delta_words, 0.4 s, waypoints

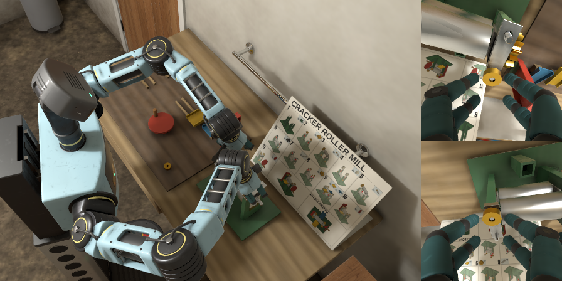R 120 1102 587, 30 94 16, -47 0 88, 35, tips 18 -25 131, 19 26 131, -19 25 131, -19 -25 131. L 78 1103 739, 20 94 28, -80 0 60, 34, tips 19 25 131, 19 -25 131, -19 -25 131, -19 25 131. Base. Camera 2119, 0 82 57, 100 1 0

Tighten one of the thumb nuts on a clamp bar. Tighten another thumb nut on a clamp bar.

R left 10 up 1 away 7 ccw 52 close 1t500500500i500500500m500500500r500500500 L left 12 away 1 ccw 50 close 1t500500500i500500500m500500500r500500500 B500500500
